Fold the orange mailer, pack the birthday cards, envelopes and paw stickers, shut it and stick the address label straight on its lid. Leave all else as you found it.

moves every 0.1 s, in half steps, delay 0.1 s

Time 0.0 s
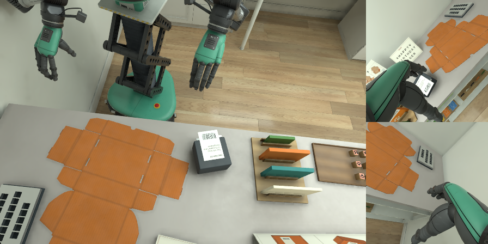C563 R401661381500600501462501407096t515488623i521606624m504606625r487607622l472604602e348646452 L521643364499600500537501593096t515512623i521394624m504394625r487393622l472396602e558649443

hold
B502504503
B508514511
B515527522
R508502492 B522540532
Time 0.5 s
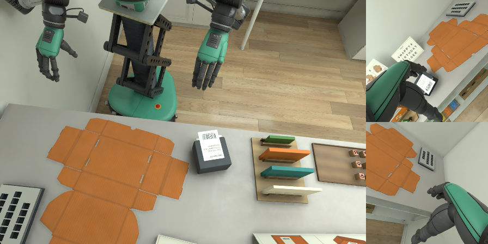C563 R404661378500600500464500407096t515488623i521606624m504606625r487607622l472604602e350646449 L524641364500600499536501593096t515512623i521394624m504394625r487393622l472396602e560649443

B526549539
B529554543
B529554544
B527550541
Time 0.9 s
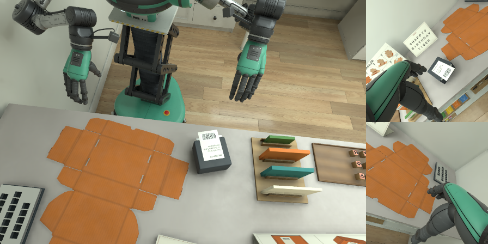C563 R434661355500600501475501403096t515488623i521606624m504606625r487607622l472604602e368646423 L555643354499600500525500597096t515512623i521394624m504394625r487393622l472396602e578649439

B522542534
B516530524
B509516513
hold
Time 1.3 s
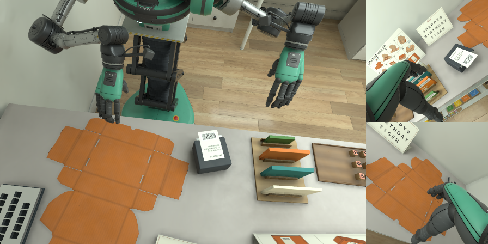C563 R458662341499600501483501401096t515488623i521606624m504606625r487607622l472604602e389646401 L579644351499600500516500599096t515512623i521394624m504394625r487393622l472396602e595649437

hold
hold
hold
hold
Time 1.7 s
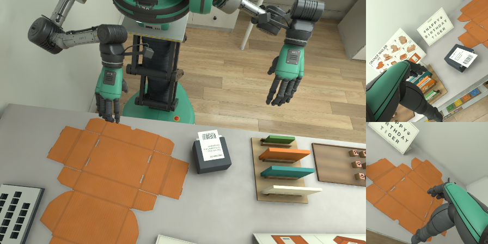C563 R457661342500600501484501401096t515488623i521606624m504606625r487607622l472604602e390646399 L577642352499600499516501599096t515512623i521394624m504394625r487393622l472396602e596649437

hold
hold
L497496503
hold
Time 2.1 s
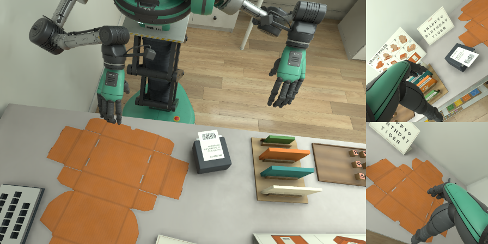C563 R458661341499600501484501401096t515488623i521606624m504606625r487607622l472604602e390646399 L578643351499600500516500599096t515512623i521394624m504394625r487393622l472396602e597649437

hold
E497500
E481500
E457500
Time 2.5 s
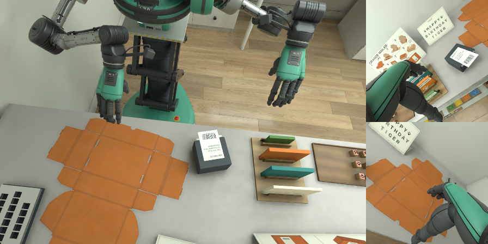C563 R458661342499600501484501401096t515488623i521606624m504606625r487607622l472604602e390646399 L578643352499600500516501599096t515512623i521394624m504394625r487393622l472396602e597649437

E437500
E437500
hold
hold
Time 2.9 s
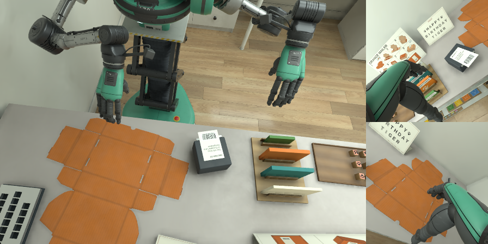C563 R458661342499600501484501401096t515488623i521606624m504606625r487607622l472604602e390646399 L578643352499600500516501599096t515512623i521394624m504394625r487393622l472396602e597649437

hold
hold
hold
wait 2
R460524482502502500500 L465518476494502515500
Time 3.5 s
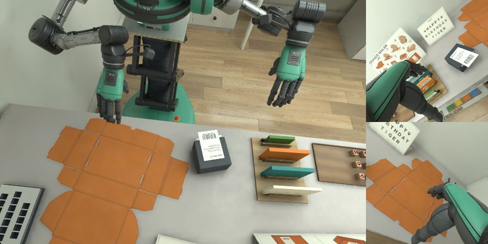C563 R458661342499600501484501401096t515488623i521606624m504606625r487607622l472604602e390646399 L578643352499600500516501599096t515512623i521394624m504394625r487393622l472396602e597649437

R420548465504504499500 L429538451485504530500
R396564455504506499500 L407548437482504538500
R398564456504506499500 L405546435482504536500
R400562456504506499500 L407548435483504532500
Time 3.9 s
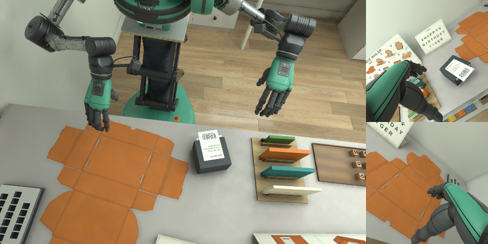C563 R448667337500600503482503402096t515488623i521606624m504606625r487607622l472604602e383649405 L569648345486599494517509598096t515512623i521394624m504394625r487393622l472396602e595653437

R402560456502504498500 L409548435484504528500
R400560456502504498500e467502531 L407548437486504524500
R400562456504506499500e474500524 L405548435489504521500
R400562454504506499500e483500518 L405548435492504513500
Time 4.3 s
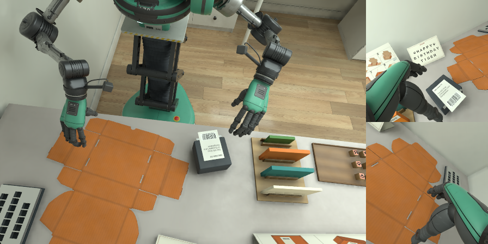C563 R425682327501600506478506403096t515488623i521606624m504606625r487607622l472604602e375651412 L546658330464592484517524596096t515512623i521394624m504394625r487393622l472396602e592656433

R400562454502506498500 L405548433495504507500e476510434
R400562454502506500500 L407544433500504500500e460522421
R407560459502506500500 L403544432503504494500e441530410
R441536475 L404544430506502489500e426528406
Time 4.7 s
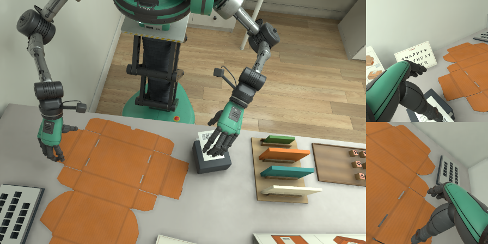C563 R404695318503600509474510404096t515488623i521606624m504606625r487607622l472604602e373651414 L527668317458589483519527594096t515512623i521394624m504394625r487393622l472396602e587658420

R477512490500502500500 L404546430509502483500
L409548431512504476500
L417552435514504472500
L433558435517502468500
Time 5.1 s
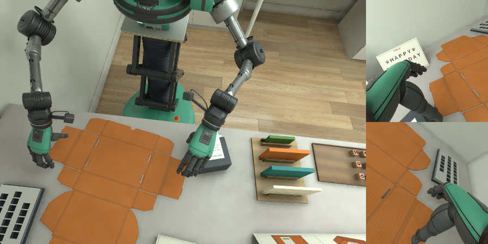C563 R397700314503599510473511404096t515488623i521606624m504606625r487607622l472604602e373651414 L508678303468594491525517595096t515512623i521394624m504394625r487393622l472396602e571662400

R500500500 L449568437520500465500
L465576438520500461500
L476576444518500462500
L487548464510500473500
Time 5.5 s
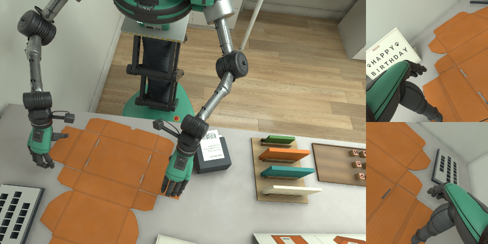C563 R397700314503599510473510404096t515488623i521606624m504606625r487607622l472604602e373651414 L497692291491599505528497596096t515512623i521394624m504394625r487393622l472396602e551658384

L496518487
hold
hold
L502500500
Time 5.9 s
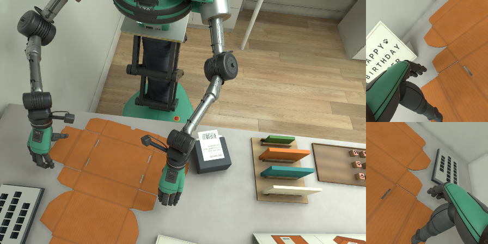C563 R397700314503599510473510404096t515488623i521606624m504606625r487607622l472604602e373651414 L496698286503599510527489596096t515512623i521394624m504394625r487393622l472396602e542654379

hold
R500512500 L496514499
R504536503 L492538499
R503546505 L490548500
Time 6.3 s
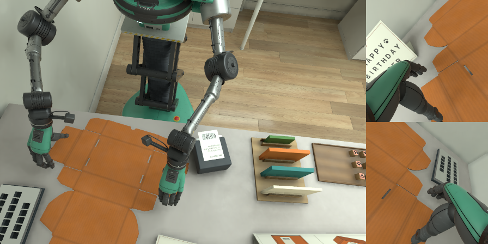C563 R397700314503599510473510404096t515488623i521606624m504606625r487607622l472604602e374651414 L496699286503599510527490596096t515512623i521394624m504394625r487393622l472396602e542654379

R501534504 L496536501
R502520502 L500520502
R502514502 L501516504
R501512504 L500512502
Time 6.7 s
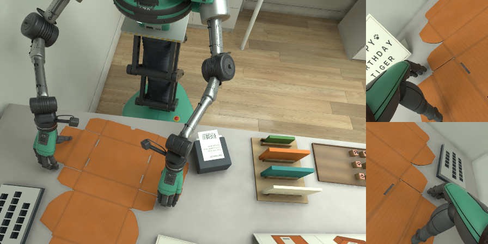C563 R397707315503599510473511404096t515488623i521606624m504606625r487607622l472604602e375654415 L494706286503599510527490596096t515512623i521394624m504394625r487393622l472396602e540656380

R502512502
L500508500
hold
Rm501499501
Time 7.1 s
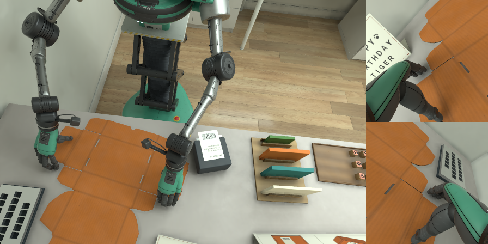C563 R397708315502600508473509404096t515488623i521606624m503607625r487607622l472604602e375654415 L494707287503600509527491596096t515512623i521394624m504393625r487393622l472396602e540657380

R503508509 L498506510
R507506521 L494504525
R507504535504498499500 L491502543504498499500m501502501
R501504543504494499500m501496502 L495502560504496499500m501503501
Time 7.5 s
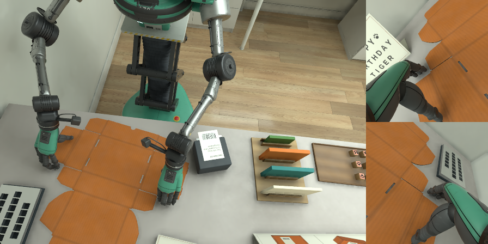C563 R398708316502600508472508404096t515488623i521606624m503609624r487607622l472604602e374655417 L494707288503600508527491596096t515512623i521394624m503392625r487393622l472396602e542658382

R497504546504492499500m501495502 L497504568504494499500m501504501
R495504546504492499500m500494502 L499504571504492501500m501504501
R493506545504492499500m500493501 L497504570504492501500
R493506545504492499500 L497504572502492498500m500504501
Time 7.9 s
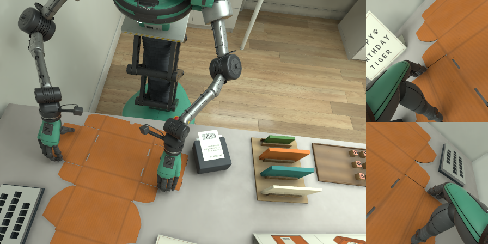C563 R398708325502600509477509403096t515488623i521606624m505609625r487607622l472604602e368655423 L493707301502600509523491597096t515512623i521394624m504392625r487393622l472396602e549664388

R493506545504492499500m500494501 L497504572502492498500e536516530
R493506545504492499500m499494501 L497504572504492499500
R491506545504492499500 L499504571504492499500
R491506547504492499500e474482534 L499506571504494499500
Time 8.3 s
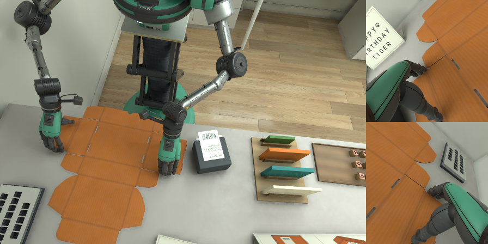C563 R396708333502600509482509402096t515488623i521606624m505607625r487607622l472604602e363654431 L492707315502600508518491598096t515512623i521394624m504393625r487393622l472396602e557668395

R493506547504494499500 L499506571504494501500m500504501
R493506545504494501500 L497506572504492501500m500504501
R493506545504492501500 L497506572504492499500
R493506545504492499500 L499506573504492499500
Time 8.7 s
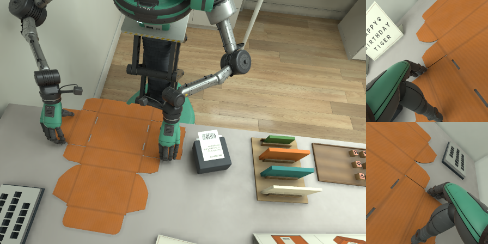C563 R395708342501600509487509401096t515488623i521606624m504606625r487607622l472604602e358650438 L492707329500600508513492599096t515512623i521394624m504393625r487393622l472396602e562671401

R494506538504494499500 L499506557504494499500
L499504532
R497506508
hold
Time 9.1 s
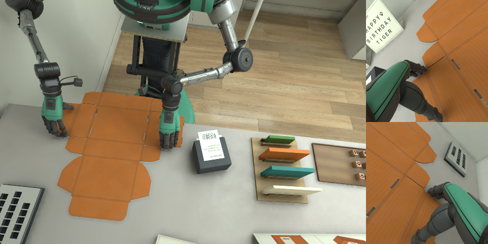C563 R394708349501600509492509401096t515488623i521606624m504606625r487607622l472604602e355647443 L492707340501600508508492599096t515512623i521394624m504393625r487393622l472396602e565672406

Lm500504501
R500498500505500497500m499496502 L500498500
R499482496503500492500 L500486500
R498472488502500486500 L505482505499500508500
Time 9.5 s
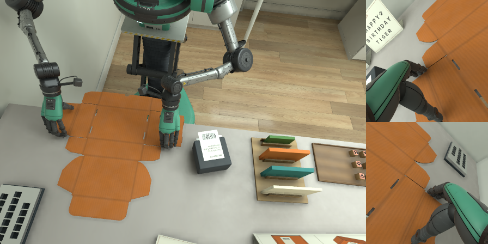C563 R394708349501600509492509401096t515488623i521606624m504606625r487607622l472604602e355647443 L492707340501600509508491599096t515512623i521394624m504394625r487393622l472396602e565672406

R497470481501500478500m500502499 L514490516492498525500m500498500
R497476481503500470500m500504498 L522502526486498536500m500497499
R497482479502500464500 L526506530484498540500m500497499
R497486477500500462500 L518512525485498532500
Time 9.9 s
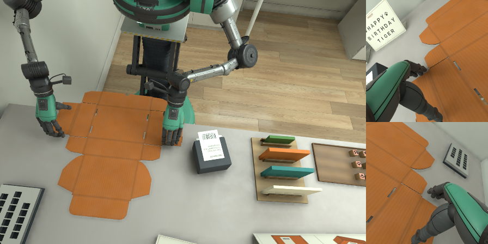C563 R394703346516598511494512401096t515488623i521606624m503604626r487607622l472604602e354646443 L493705342487599505508497600096t515512623i521394624m504395626r487393622l472396602e572671413

R496490475500502460500 L508522513
R496490475500502460500 L502526502499500506500e508496511
R494490475500500460500 L498518500
R498492475500500460500 L500516502496500499500
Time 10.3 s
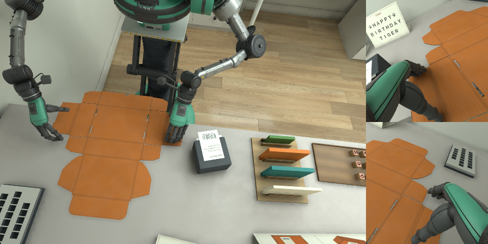C563 R394700341542590511497514401096t515488623i521606624m503606625r487607622l472604602e355647442 L495707345472596497508505600096t515512623i521394624m504394625r487393622l472396602e580669422

R498494475500500460500 L501512504488500500500
R498494475500500460500 L501508508480500501500
R498492475500500460500 L500508510473500502500
R500492476500502460500 L498508510471500502500m499499500
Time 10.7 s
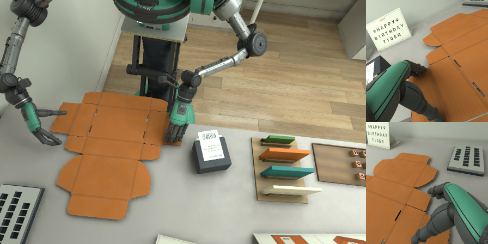C563 R395697336566574512501515401096t515488623i521606624m503606625r487607622l472604602e359652438 L496707345471595489507513599096t516514623i521394624m505394625r488393622l472396602e581669425

R500494476502500460500 L498508510471500502500t499498501
R500494476502500460500 L499508508471500502500
R500492474500500462500 L499508508471500502500m500499501
R501496480501500470500 L499508508471500504500
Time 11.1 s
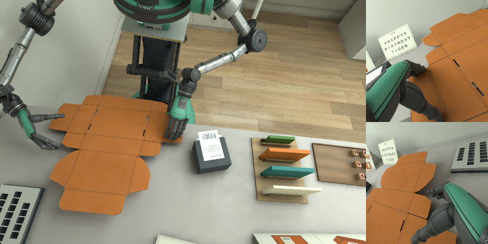C563 R395695331584552512506514401096t515488623i521606624m503606625r487607622l472604602e365658432 L496705346470591472507532594096t515513623i521394624m504393625r488393622l472396602e582669433

R502498490500500484500 L501508508469500503500m500500501
R501500496 L501510504475500502500t500498501
L500512500m500501500
hold
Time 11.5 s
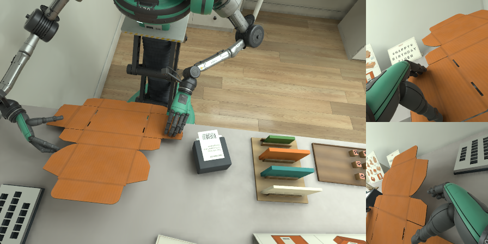C563 R396693329591540512507513401096t515488623i521606624m503606625r487607622l472604602e369660427 L496704348468584456507549587096t515512623i521394624m504392626r488393622l472396602e581672442

L499514496498498500500m500502500
hold
Lm501502500
Lt501498501m501503500
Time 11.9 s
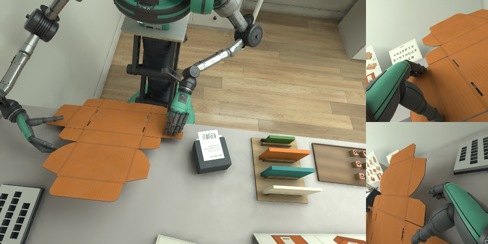C563 R396694329591540512507513401096t515488623i521606624m503606625r487607622l472604602e369660427 L496704348468583454507550586096t514512623i521394624m504392625r488393622l472396602e581672443

hold
Lm500504501
R499502496
hold
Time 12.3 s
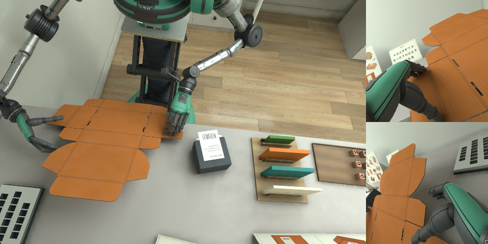C563 R396694329591540512507514401096t515488623i521606624m503606625r487607622l472604602e369660427 L496704348468583454507550586096t514512623i521394624m505393625r488393622l472396602e580672443

hold
Lt502499501
hold
R505502497
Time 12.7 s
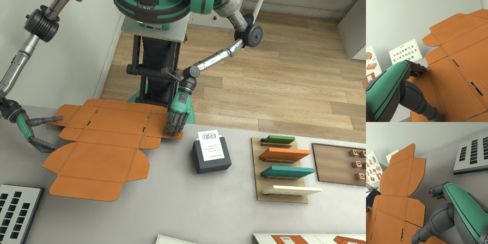C563 R396694329591540512507513401096t515488623i521606624m503606625r487607622l472604602e369660427 L496704348468583454507550586096t514512623i521394624m504393625r488393622l472396602e581672443

R531512493500492502500 Lm499503501
R560522489499486504500 L501512496
R568520490499488504500e515504484
R560510493e504506499 Lm499503500
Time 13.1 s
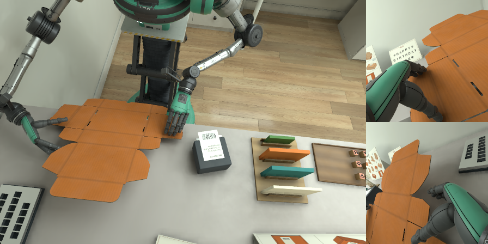C563 R402696328590541516512513402096t515488623i521606624m503606625r487607622l472604602e372661424 L496704348468583454507550586096t515512623i521394624m504393625r488393622l472396602e581672443

R553506496 Lm499503500
R549506497498500500500 L499512496500498500500
R531508497488500502500 L499514492510498500500
R512510498475500504500 L500516488521498497500
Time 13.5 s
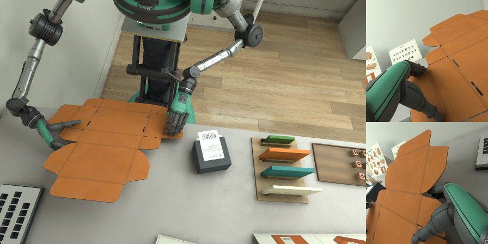C563 R412698327589542518514513402096t515488623i521606624m503606625r487607622l472604602e373662425 L496704348468583454507550586096t515512623i521394624m504394625r488393622l472396602e581672443

R500512500469500505500 L500518484529498496500t501500500
R498512500467500503500 L500520484533498497500t502501499m500502501e503488444
R500514500467500503500 L500522486535498497500t502502499e498490445
R500514500465500505500 L502522488535498495500t503503499m499500501e494494450
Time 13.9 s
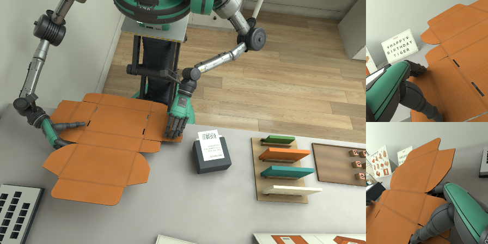C563 R414700327588547510514494401096t517487623i520606624m503606625r487607622l472604602e374666428 L495705346469590470508534594096t515513622i521394624m504395625r488393622l472396602e582670433

R502514500465500505500t496501500 L502522490537498496500t503504499e487498453
R502512500465502505500t494501500i502500500 L501524492537498496500t501503499e484500457
R502512500465502505500t493500500 L501526494529498496500t500502499m497498500
R502512500467500505500t492500499 L502528498521498497500
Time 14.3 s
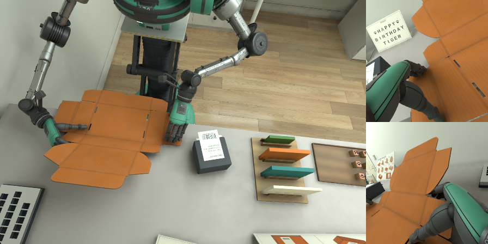C563 R414703327586550498514472405096t520488623i520605625m503606625r487607622l472604602e377670431 L495707345471595492508511599096t517515622i521394624m505396626r488393622l472396602e581668424

R504510501477500503500t491499499i502502499 L502530502514498498500t499500499m497497500
Rt489499499i502503499 Lt499497501m497497501
Rt488499499 Lt499496502m496497502
Ri502502499 Lr500502501
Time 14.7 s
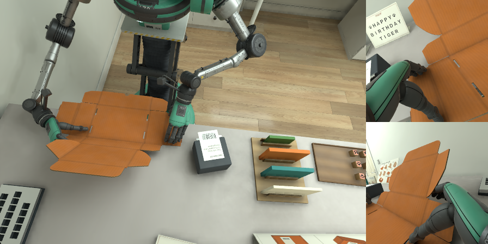C563 R414703327586550490514458410096t520488623i520605624m503606625r487607622l472604602e380673432 L495708345472596496507506600096t516516621i521394624m505395624r488391621l472396602e580668422

R503506496495500503500t487499499i502501500 Lr500503501
R503500505489500504500t486499498 L504534499510500500500t500496502m496497502
R504494511483500505500t485499498 L504540499508500499500
R505492519476502508500t485499498i502499500 L504542501t499494502m495496502
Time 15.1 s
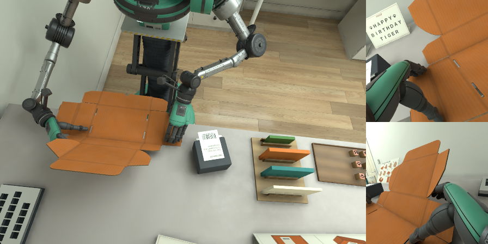C563 R414703328585551489514457411096t519489623i521608623m503606625r487607622l472604602e380674433 L495708345471596495507507599096t515515622i521394624m505395625r488393621l472396602e580668422

R507492523470502510500t487497497i502499500 Lt499493502
R506494525466502509500t489495497i502499500 L504542501510500498500t499492502r499500500
R506494527467500507500t491492496 Lt499491502m495495501r500499500
R506496529470500508500t493489496e505518543
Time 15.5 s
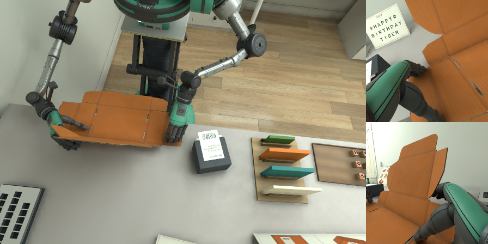C563 R415700332583552478515442420096t511495625i521606624m503606625r487607622l472604602e380677441 L495707345471596495508507599096t516516622i521394624m505395625r488394622l472396602e580668422

R507498533474502508500t496487495i501499500e503514547 Lt498490503m494495501
R508500540t499486495i501497501 Lt498490503
R509500544499502504500t501485495i501496501 Lt499490503
R509500548516500502500t501485495i501496501 Lt501489503
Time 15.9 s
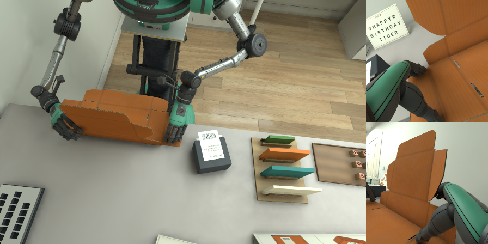C563 R415698339580550467516430431096t508493623i521604624m503606625r487607622l472604602e380680450 L495707345471596496509507599096t513515622i521394624m505394626r488393622l472396602e580668422

R509502548524498500500t503487495i501495501 Lt502488504
R507504535522494501500t502491497i500495502 Lt503488504
R503506521516490504500t504497499i500495502 Lt503487504m494500501
R498506510511488508500t504506503i500494501 Lm494502501
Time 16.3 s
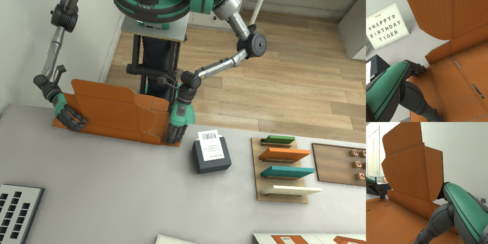C563 R416698349580554474517439423096t510478619i522600625m503606625r487607622l472604602e375677460 L495707345472596496509506599096t513515622i521394624m504389625r488393622l472396602e580668422

R497506508511486508500t503509504i499494501 Lt503487504m495504501r499501500
R496500510521486507500 Lt503486504m496506501r498501500
R496496512535484507500t501505502i499492502 Lm497508501
R494494513543484507500 Lt503485504m498509502
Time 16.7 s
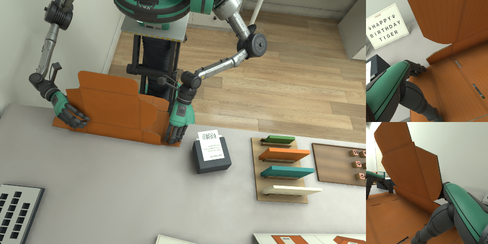C563 R415698353579560487526447419096t514486622i521599626m503606625r487607622l472604602e370672459 L495708345472596496509506599096t514515622i521394624m502387624r489393621l472396602e580668422

R494494513543484507500e460452470 Lt503484504m498510502r497501500
R493494505538482506500i499496501 Lm498511502
R492494497534480505500 Lt503482505m499512502
R493494493534480505500i499498500 Lm499514503r496501501
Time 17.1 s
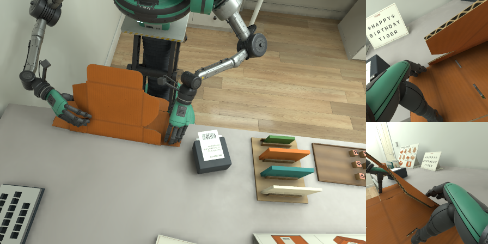C563 R414697357576564514538473412096t515488623i521596627m503606625r487607622l472604602e363664453 L495708345472596497509506599096t514516622i521394624m502388624r489393621l472396602e580668421

R495496493531482507500 Lt503481505m499515503
R495496493531482507500i500498500 L502540502t503480505m500516503
R495498495529482507500 Lt503479505m500516503r495500501
R494504497514484504500 Lm500517503
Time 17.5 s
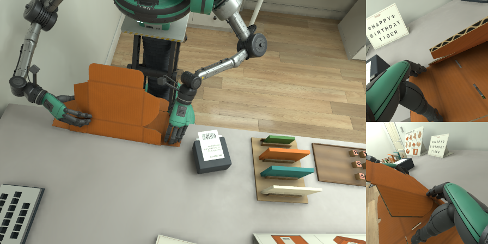C563 R412695358570561538551495414096t515488623i521598626m503606625r487607622l472604602e363661442 L495708345472596497509506599096t515515622i521394624m502388624r489393621l472396602e580668421

R496512499497486504500i500496501 Lt503478505m500518503
R498518502488488502500i500495501 Lm500518503r495501501
R500518502486490502500m501500500 Lt503477505m500518503
R500518502486490502500i499496501 Lt503477505m500518503
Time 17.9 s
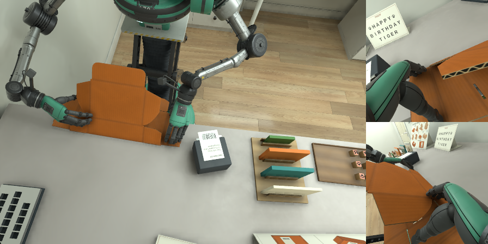C563 R411696359564562546559498420096t515488623i521598626m504606625r488607622l472604602e365661437 L495708345472596496509506599096t515515622i521394624m503391624r487392621l472396602e580668422

R500520502484490502500m500500501 Lt502477505m500518503r497503501
R499528506479486505500 Lt501477505
R499536508475484506500i498495501
R499538508480482509500 Lt501476505r498503501
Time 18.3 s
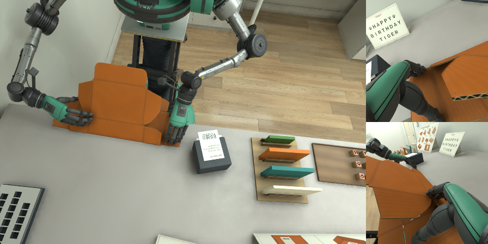C563 R411698359562566542564489424096t515488623i522599626m504607625r488607622l472604602e365662438 L496707345472596496509506599096t516514623i521394624m504393625r486392622l472396602e580668422

R499536506492482511500 Lt500477505r499504501
R501532504500486510500i496491502m499496501 Lm500517503
R504528503507492507500i496489502 Lr500504501
R506518501516502504500i495488503m499494502r499498501 Lt499478504r500504501
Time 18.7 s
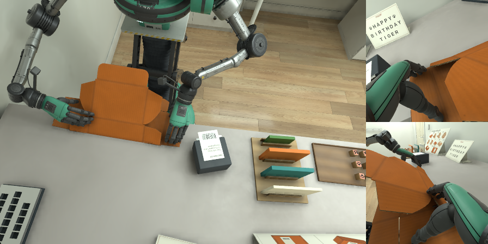C563 R409701360556574537572479433096t515488623i523605624m505611624r488608621l472604602e366663437 L496707345472596496508507599096t517512623i521394624m504393625r486392622l472396602e580668422

R508508499524510502500i495487503m499493502 Lr500504501
R509498495526514500500m499493502r499498501 Lt498479504
R507494493526516500500i495490502m499493501 Lr501504501
R505490491526514500500
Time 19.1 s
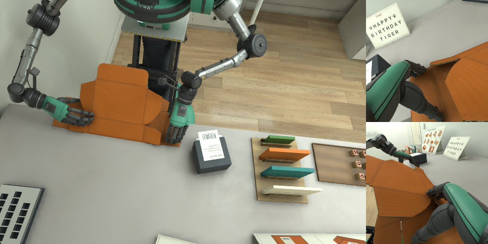C563 R410700360560569540567484428096t515488623i521600626m504607625r487607622l472604602e366663438 L496707345472596496508506599096t517512623i521394624m504393625r486392622l472396602e580668422

R502488488525514498500r500499500 Lt497479504r501504501
R500486486523514497500i499496500e493488495
R500484486523514497500i499498500m500499500r500501499
R500482486523514497500i500500499m500503500 Lt496479504
